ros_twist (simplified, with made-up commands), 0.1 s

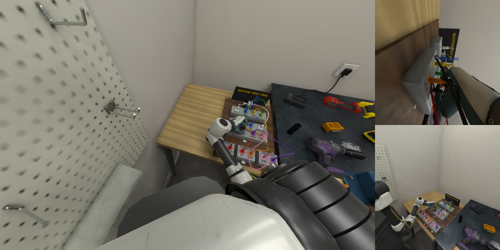R 315 -490 63, -48 -65 -59, 75 -65 10, 0, tips 15 37 107, 19 57 110, 7 45 62, -10 43 56, -22 42 51. Base. Head -22 53. Camera 60 -31 666, 55 -22 -81, -37 -93 0

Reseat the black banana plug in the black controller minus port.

twist: {linear: {x: -0.004, y: 0.003, z: -0.008}, angular: {x: 0.00, y: 0.04, z: -0.08}}
gripper: {position: 0.000}
thumb: {thumb_x: 0.004, thumb_y: 0.024, thumb_z: -0.020}
index: {index_x: 0.006, index_y: -0.020, index_z: -0.025}
middle: {middle_x: 0.000, middle_y: 0.000, middle_z: 0.000}
ring: {ring_x: 0.000, ring_y: 0.000, ring_z: 0.000}
little: {little_x: 0.000, little_y: 0.000, little_z: 0.000}
cmd_vel: {linear: {x: 0.000, y: 0.000}, angular: {z: 0.00}}
head: {pan: 0.00, tilt: 0.00}
